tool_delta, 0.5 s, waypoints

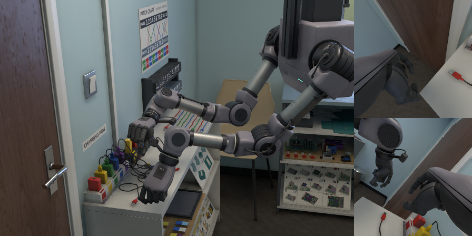R -147 620 1394, -23 80 -55, -23 -60 -77, 7, tips 21 28 125, 22 66 126, 5 34 76, -11 32 67, -26 33 61. L -95 725 1234, -5 97 24, 57 -17 80, 13, tips 15 -27 108, 23 -66 110, 5 -44 74, -11 -40 66, -27 -38 59. Base. Camera 785, -1 34 94, 100 3 0

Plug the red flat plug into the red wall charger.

R500497499500500500501t500500500i500500500m500500501r500499501l500500500 L501503502500500500501t500501500i500500500m500500500r500500500l500500500 B475454420
